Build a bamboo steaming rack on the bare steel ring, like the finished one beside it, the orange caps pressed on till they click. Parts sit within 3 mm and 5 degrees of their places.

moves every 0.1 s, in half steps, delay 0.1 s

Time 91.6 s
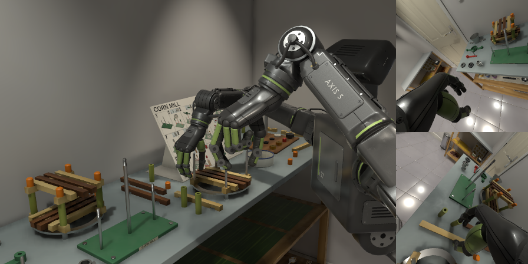C515 R498606537506600506429509430042t515518624i524575626m507575625r490541566l479539560e557565614 L522557420500600500599500514032t515477625i524429625m506429625r490460566l478461559e577555371

R470518476491506511500
R486514488
hold
R500500500
hold
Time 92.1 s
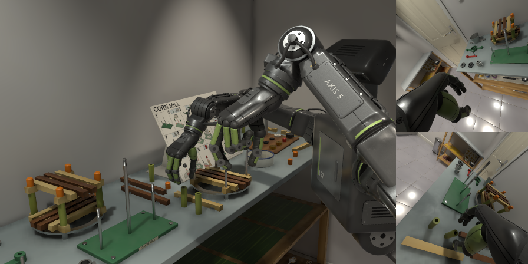C515 R492609532500600501426501433042t515518624i524575626m507575625r490541566l479539560e553567611 L522557420500600500599500514032t515477625i524429625m506429625r490460566l478461559e577555371

hold
hold
R502510498498500500500t500506500i500494500m500495500
R501526496
R502540498i500494500m500495500
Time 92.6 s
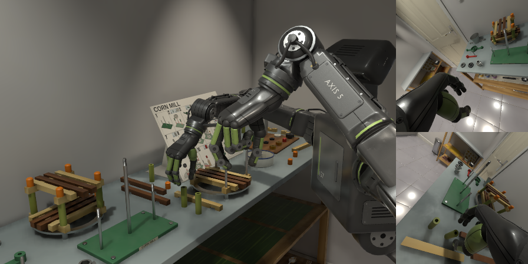C515 R492611532500600500426500433037t515521625i524573626m507573625r490541566l479539560e553568611 L522557420500600500599500514032t515477625i524429625m506429625r490460566l478461559e577555371

R502546500t500505500i500494500m500495500
R502538500t500504500i500494500m500495500e500508502
R502524500t500504500i500494500m500495500
R502510500t500505500i500494500m500495500
R502504502t500505500i500494500m500495500
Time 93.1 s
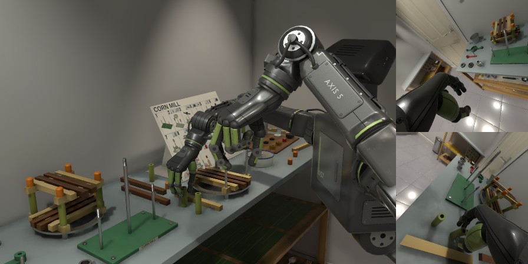C515 R492620531500600500426500433022t515528625i524563626m507565625r490541566l479539560e552571611 L522557420500600500599500514032t515477625i524429625m506429625r490460566l478461559e577555371

R500500502t500505500i500494500m500495500
Rt500505500i500493500m500495500
Rt499500500i500493500m500499500
Rt499502499i500496499m500498499
Rt500507498m499497498
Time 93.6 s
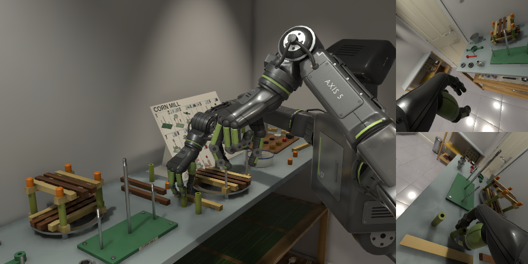C515 R491621531500600500426500433012t515531625i524554626m507561626r490540566l479539560e552571611 L522557420500600500599500514032t515477625i524429625m506429625r490460566l478461559e577555371

Rt501512497i499499499m499494498r500500497l500500498
R502496500t501509497i499500499m500495498l501500497
R502478500500498500500t501508498i499499499r500500497
R506456501498494500500m500494497r500500497l501500497
R517426506498482502500r500500497
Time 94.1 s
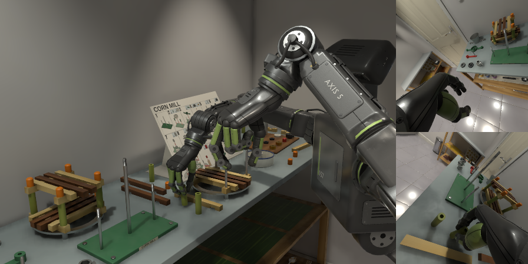C515 R492618531500600500427500432009t516534624i523554625m507561626r490540563l479539557e552571611 L522557420500600500599500514032t515477625i524429625m506429625r490460566l478461559e577555371

R534402514500468500500t500507498r500500497l500500498
R558392522502454500500r500500497l500501498
R579396530500446500500t500509498i500498500m500493498
R594406536500444498500t500510497i500497499r500501498l500501498e542484525
R600420537500446498500e541486523
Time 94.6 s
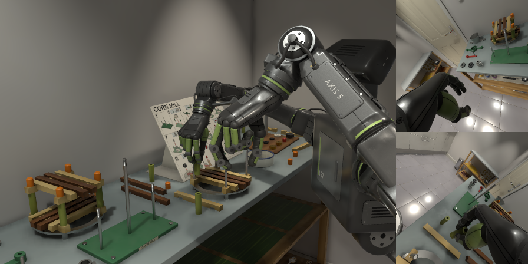C515 R505593536499600500456499410008t516534624i524554625m506561626r491540558l479540553e558567615 L522557420500600500599500514032t515477625i524429625m506429625r490460566l478461559e577555371

R593442534500456500500m499492497r499501498
R579466530500468498500l500501499
R555492521502480498500
R532510512502488498500m500492496r500501499l500501499
R515512504
